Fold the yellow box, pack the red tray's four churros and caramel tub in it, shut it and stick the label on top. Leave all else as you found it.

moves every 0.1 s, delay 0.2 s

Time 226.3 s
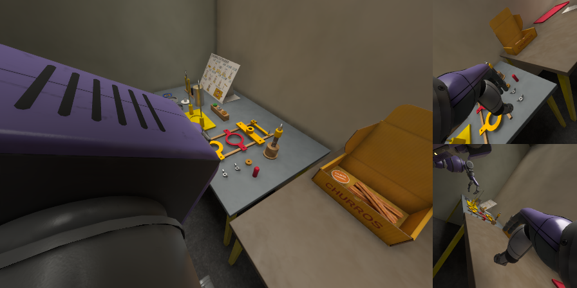C543 R569598192500579562499438579062t515508624i521585625m504586625r488586622e502586133 L485591338518598504403518482033t515477624i521430625m504429626r488429622e422589282 E559544

R501483500500500499500e501492507 L501483500500500499500e475463499
R500482500e500488505 L500482500e478461499
R500487500e500488503 L499487500500500500500e482467500
R499495500500500501500e500494502 Le486478500
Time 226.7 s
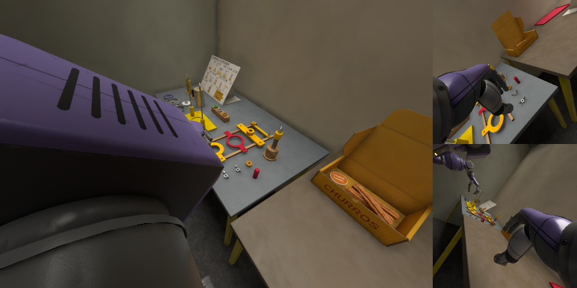C543 R571597193501579562499438579062t515508624i521585625m504586625r488586622e504589136 L487591339518598504403519482033t515477624i521430625m504429626r488429622e414581284 E559544

R499500500
L500500500500500500500
L500499500
hold
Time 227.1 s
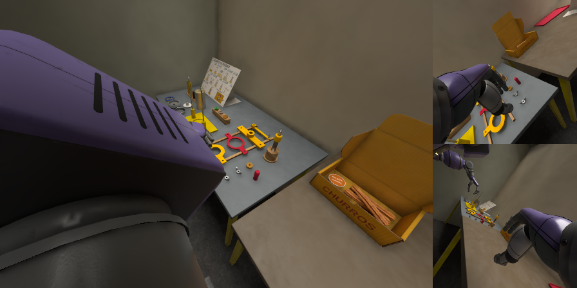C543 R572599193500579562499438579062t515508624i521585625m504586625r488586622e504589137 L487592339518598504403518482033t515477624i521430625m504429626r488429622e412578284 E559544

E499500
E486501
E460503
E426506
E393508
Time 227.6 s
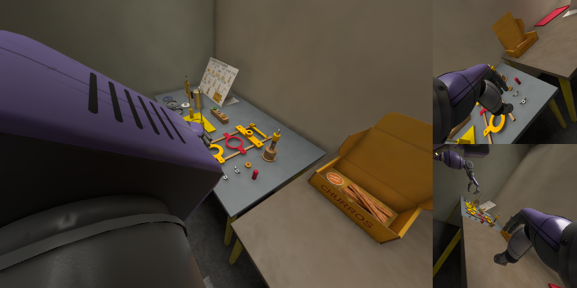C544 R574598197497579562495438578062t515508624i521585625m504586625r488586622e510589138 L481592338517598505405518476033t515477624i521430625m504429626r488429622e409578279 E556544

E370510
E360511
E363510
E379509
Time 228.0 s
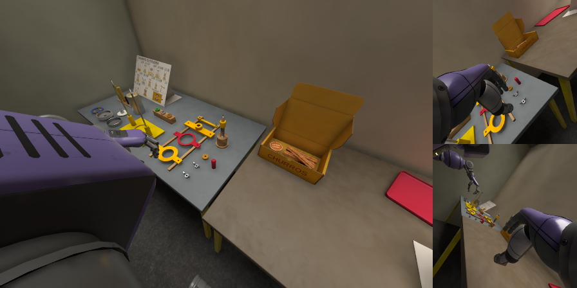C546 R580597238467579552457438566062t515508624i521585625m504586625r488586622e553589155 L431591316513598513428518433033t515477624i521430625m504429626r488429622e396577229 E527546

E406507
E442504
hold
hold
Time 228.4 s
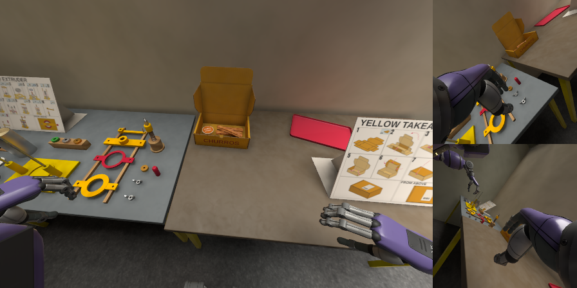C548 R569597272448579533433438541062t515508624i521585625m504586625r488586622e581588186 L400591278506598517465518408033t515477624i521430625m504429626r488429622e407576184 E501548

hold
hold
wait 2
R486501517497504497500t500503500i500498500m500498500r500498500 L514503513500504500500t500502500i500498500m500498500r500498500
R471502535494508495500t500509500i500492500m500492500r500493500 L528506526500508500500t500507500i500492500m500493500r500492500
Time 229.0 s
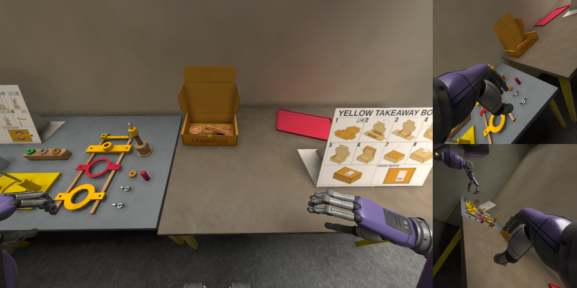C548 R567597275446579531431438538062t515508624i521585625m504586625r488586622e583588189 L399591274506598517468518407033t515477624i521430625m504429626r488429622e409576181 E499548

R465503544493509494500t500513500i500488500m500488500r500488500 L534507532500510500500t500513500i500487500m500487500r500488500
R465503544493510494500t500512500i500488500m500488500r500488500 L535507531501511499500t500517500i500484500m500484500r500483500
R467502541494510495500t500510500i500490500m500489500r500489499e503512534 L534507529501510499500t500518500i500483500m500483499r500483500
R466501541494510495500t501506499i500496499m500498499r500494499e499514541 L533507529501510499500t500514500i500486500m500486500r500486500
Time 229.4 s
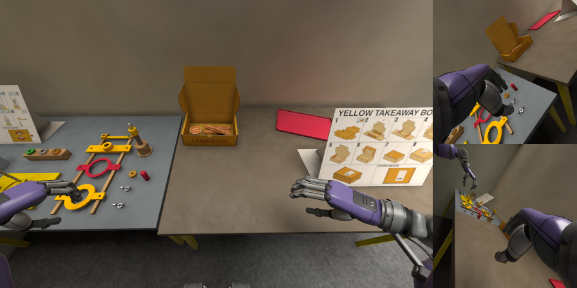C548 R556598289455585528432447551043t515518624i521576625m504577625r488577622e586591198 L410593284508598516457518411051t515486624i521420625m504420626r488420622e402577190 E499548

R466502542494510494500t500498500i500499500m500498500r500498500e495514546 L533507530501510499500
R466502543494510494500t500501500i500498500m500498500r500499500e489514551 L533507531501510500500
R465502543493510494500t501510498i500494499m500495499r500499500e482514555 L534507531501510500500
R465502543493510494500t500501500i500499500m500498500e475511556 L534507531501510499500
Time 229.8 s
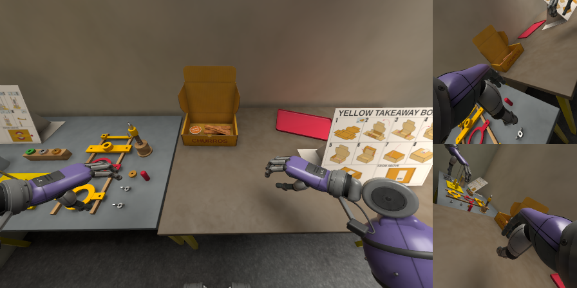C548 R542600307467591525436459565032t515523624i521570625m504571625r488570622e584597219 L425596297511598515444519419084t515503624i521403625m504403626r488403622e395578205 E499548

R465502543494510495500t500504500i500498500m500499500e470508554 L533507530501510499500
R465503543494510495500t501512497i500493498m500496499e466504553 L531506528501509499500
R465503543494510494500t500501500i500499500m500499500e463500552 L520503518501506499500
R465502544494510494500t499495501i500503501m500501501e464493551 L507501507
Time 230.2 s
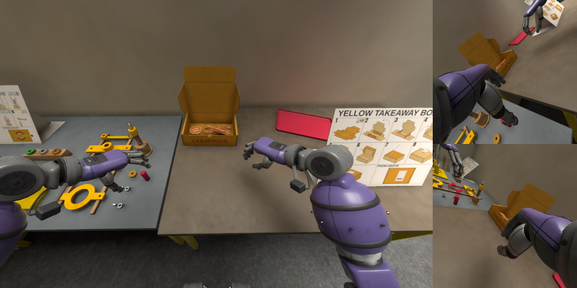C548 R528602326477596519443471577024t515528624i521566625m504567625r488569621e572601242 L440600309513598514433519428085t515503624i521403625m504403626r488403622e392578223 E499548

R464502543493510494500m500503501e475485551
R464502543493510494500e485476553 L500500500
R465503543494510494500e488470553
R466504542494509494500e485466550
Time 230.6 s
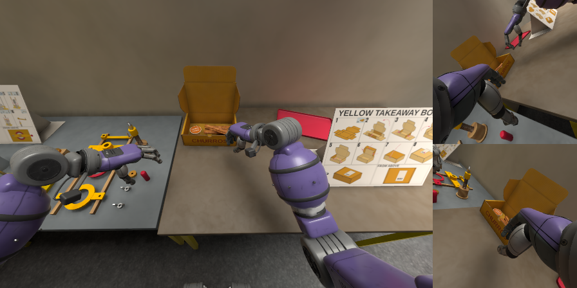C548 R513603344488599511453485587025t515527624i521567625m504567625r488569621e561594265 L444600313514598514431520431085t515503624i521403625m504403626r488403622e392579225 E499548

R467504543494510494500e478461548
R469503541494509495500e468463539
R481501526497506497500e475477522
R492500509
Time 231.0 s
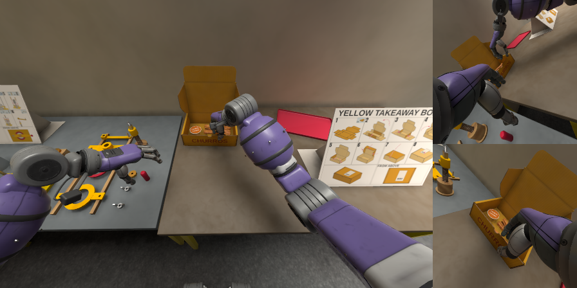C548 R500605362498600502465498594027t515526624i521567625m504568625r488569621e552579285 L444600313514598514431520431085t515503624i521403625m504403626r488403622e392579225 E499548

hold
hold
R500509500
R500519500
